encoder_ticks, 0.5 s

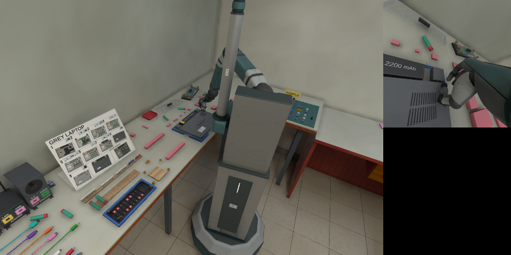R joints -43 63 99 -19 0, 471 404 838, 0 -1 -100, 73 69 0, 10, tips 18 29 106, 18 65 108, 7 44 74. Torso joints 771. Base. Camera -998 52 1737, 78 23 -58, 32 -95 5
1559,2768,3175,1829,2043,10,18,29,106,18,65,108,7,44,74,771,0,0,2048

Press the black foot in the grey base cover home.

1559,2747,3189,1837,2043,0,18,35,106,19,55,108,7,44,74,771,0,0,2048
